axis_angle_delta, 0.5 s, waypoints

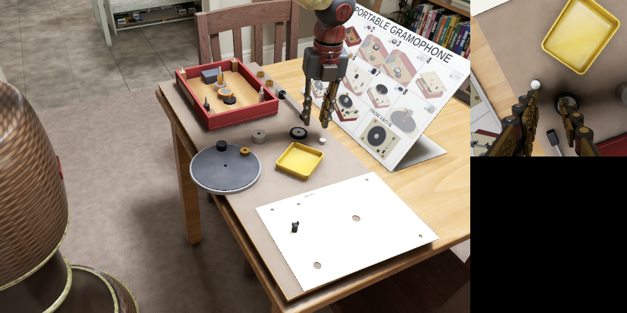R 813 -123 100, 0 1 -100, -93 37 0, 30. Base. Camera 294 -766 658, 32 69 -65, 91 -42 0

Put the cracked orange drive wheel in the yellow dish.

position: -8.4 16.6 4.6; rotation: 0.00 0.03 1.00 13.0; gripper: 6.0
base: 0.0 0.0 0.0
